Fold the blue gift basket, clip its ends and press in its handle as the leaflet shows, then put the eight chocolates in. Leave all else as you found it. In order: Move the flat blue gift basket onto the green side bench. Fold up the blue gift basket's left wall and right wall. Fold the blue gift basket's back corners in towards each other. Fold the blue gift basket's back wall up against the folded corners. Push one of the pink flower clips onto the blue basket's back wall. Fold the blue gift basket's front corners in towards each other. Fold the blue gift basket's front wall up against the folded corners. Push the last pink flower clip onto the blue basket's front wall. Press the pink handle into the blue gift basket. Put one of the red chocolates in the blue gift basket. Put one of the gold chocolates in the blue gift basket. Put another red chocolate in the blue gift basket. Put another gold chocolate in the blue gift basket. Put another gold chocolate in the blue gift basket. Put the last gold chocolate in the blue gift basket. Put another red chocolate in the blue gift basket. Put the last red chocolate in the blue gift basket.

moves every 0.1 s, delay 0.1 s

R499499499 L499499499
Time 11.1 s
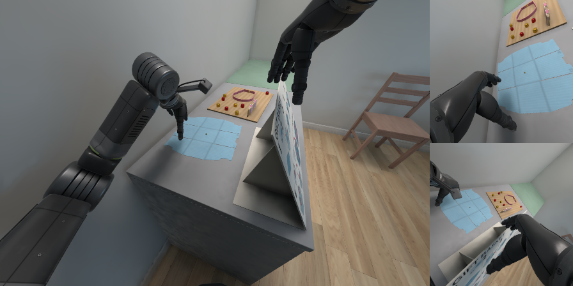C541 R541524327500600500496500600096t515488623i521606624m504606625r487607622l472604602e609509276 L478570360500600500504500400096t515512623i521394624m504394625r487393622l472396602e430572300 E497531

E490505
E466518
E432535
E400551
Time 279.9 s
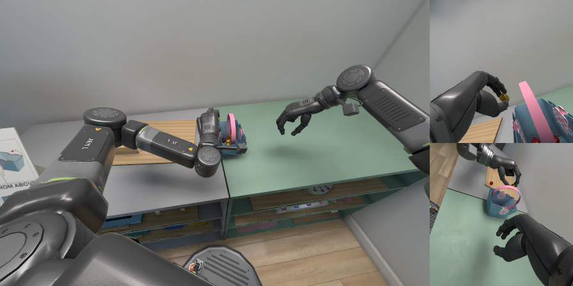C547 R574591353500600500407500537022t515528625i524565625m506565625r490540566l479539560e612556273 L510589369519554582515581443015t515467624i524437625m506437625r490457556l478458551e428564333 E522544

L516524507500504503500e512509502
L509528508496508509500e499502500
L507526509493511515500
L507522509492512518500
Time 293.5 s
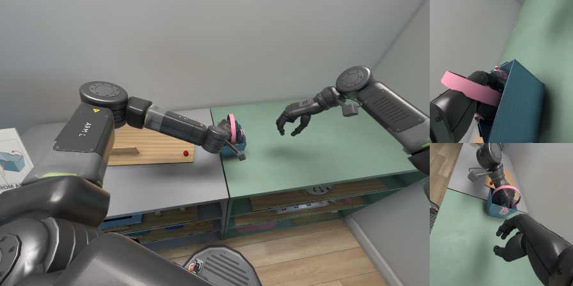C547 R575592353500600500407500537022t515528625i524565625m506565625r490540566l479539560e612557273 L520615373493588547437532429024t515472624i523434626m506434625r490460566l478461559e435548336 E522544

hold
L502495500504500494500
L503490501508499487500
L502487501512497482500
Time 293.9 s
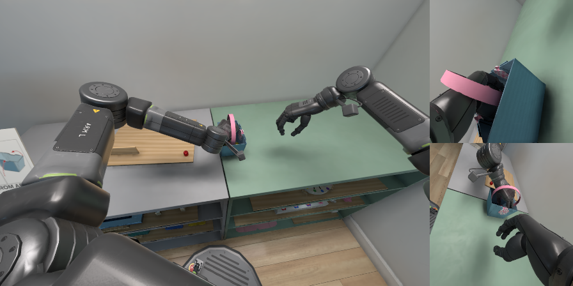C547 R574592353500600500407500537022t515528625i524565625m506565625r490540566l479539560e612557273 L520615373495588548438535430024t515472624i523434626m506434625r490460566l478461559e434549336 E522544

L501486500514494480500e493522498
L499487499514491480500e501520500
L497488499512489481500e504521500
L494489499511488481500e503521499
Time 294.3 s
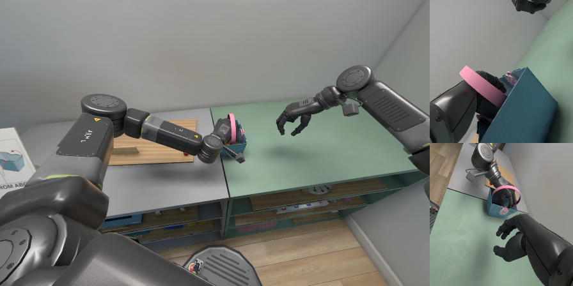C547 R574591353500600500407500537022t515528625i524565625m506565625r490540566l479539560e612557273 L521609374512577562456561434024t515472624i523434626m506434625r490460566l478461559e431556335 E522544

L492490497510488480500e503522498
L491487494509488480500e504518499
L491482492508488480500
L492476490507488482500
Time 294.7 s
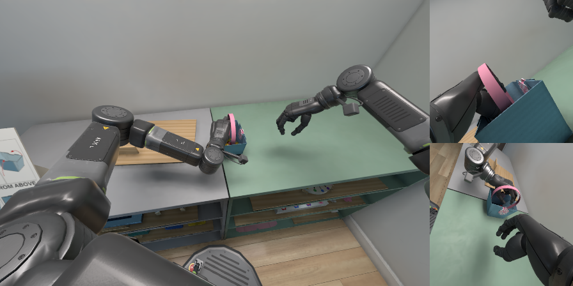C547 R574591353500600500407500537022t515528625i524565625m506565625r490540566l479539560e612557273 L519605374520565573483576437024t515472624i523434626m506434625r490460566l478461559e432565334 E522544

L492472490507488484500
L491471490505492490500
L486473489500497497500t500503500i500497500m501497500e490489499
L471480487490500503500e467479493
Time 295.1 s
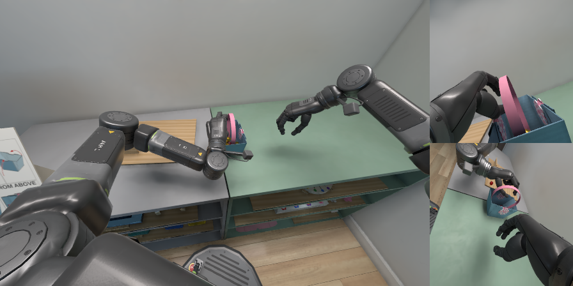C547 R574591353500600500407500537022t515528625i524565625m506565625r490540566l479539560e612556273 L515593370522552583513582445024t515472624i523434626m506434625r490460566l478461559e434568334 E522544

L456489483479502507500e447475483
L448501483473503509500e437475474
L447512484472504509500e438479466
L451521488472503509500e445482464
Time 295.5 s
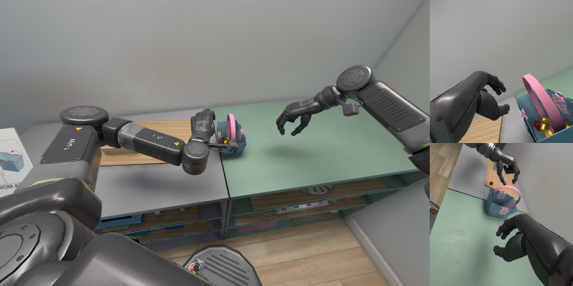C547 R574591353500600500407500537022t515528625i524565625m506565625r490540566l479539560e612557273 L500590364518572567506568427029t515475624i523431626m507431625r490460566l478461559e416559328 E522544

L455525491472503508500
L463527492471503508500
L469525492472503509500
L474523492472503509500
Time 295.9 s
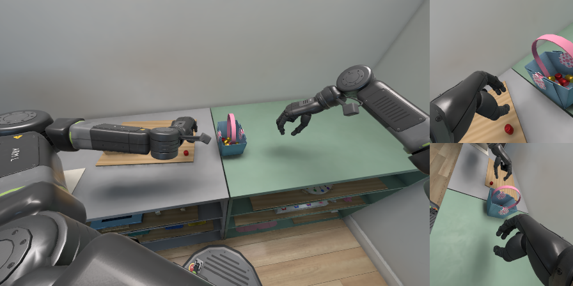C547 R575591353500600500407500537022t515528625i524565625m506565625r490540566l479539560e612557273 L481601360510593534496535406030t515475624i523431626m507431625r490460566l478461559e396554314 E522544

L476521492473503508500
L485514494482502505500
hold
hold
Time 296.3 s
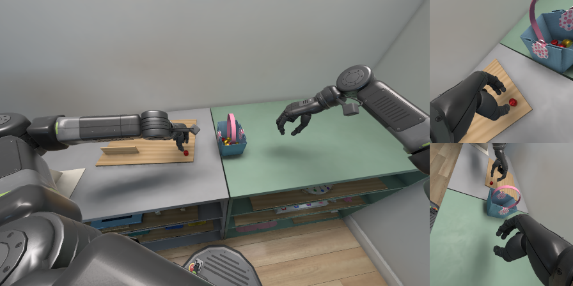C547 R575591353500600500407500537022t515528625i524565625m506565625r490540566l479539560e612557273 L471609356501600501490501401030t515475624i523431626m507431625r490460566l478461559e392552310 E522544

hold
hold
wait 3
L502511498
L504522498
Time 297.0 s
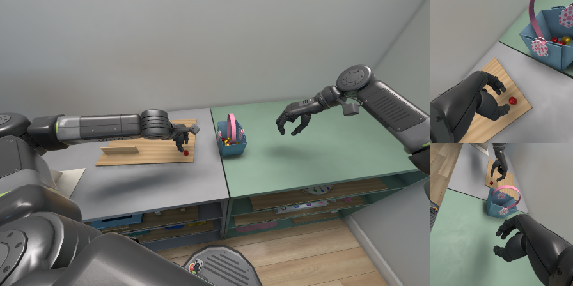C547 R575591353500600500407500537022t515528625i524565625m506565625r490540566l479539560e612557273 L471610356500600500490500401030t515475624i523431626m507431625r490460566l478461559e392552310 E522544

L503524498
L502516499t500496500i500504500m500502500
L501509499t500494500i500506500m500504500
L501504499i500506500m500504500
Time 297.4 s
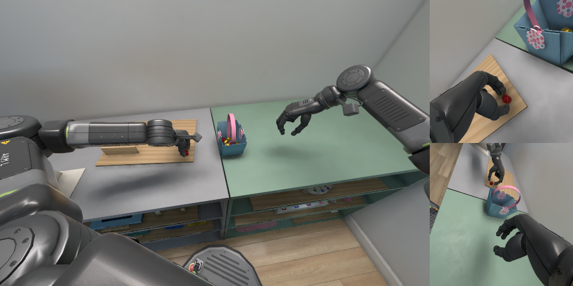C547 R575591353500600500407500537022t515528625i524565625m506565625r490540566l479539560e612557273 L472618356500600500490500401029t515475624i523431626m507431625r490460566l478461559e394555311 E522544

Lt500495500i500506500m500505500
Lt500496500i500506500m500505500
L500499499t500501500i500501499m500505500
Lm500505500
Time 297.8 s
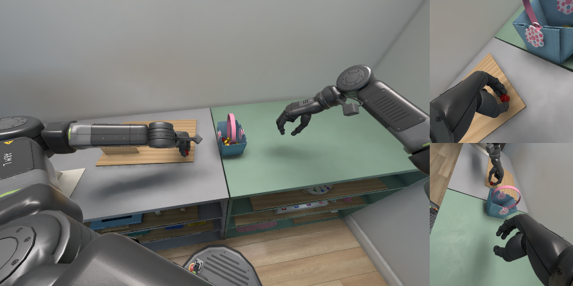C547 R575591353500600500407500537022t515528625i524565625m506565625r490540566l479539560e612557273 L472619356500600500490500401017t515470625i524438626m507437625r490460566l478461559e394555312 E522544

Lt501498499i500502499m499500500
Lt501492498i500505499m499500499
Lt501488497i499507499m500502499r500500497l501500497
L500496499m500503499
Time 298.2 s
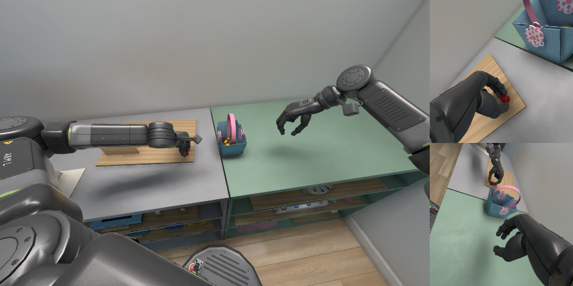C547 R575591353500600500407500537022t515528625i524565625m506565625r490540566l479539560e612557273 L472619356500600500490500401017t515470624i524439625m506439625r490460566l478461559e394555312 E522544

L501492499t501491498r500500497
L504481499506499498500r500500497l501499498
L509468499516498495500i499507498l501499498e498496497
L518458501525497493500e502496503
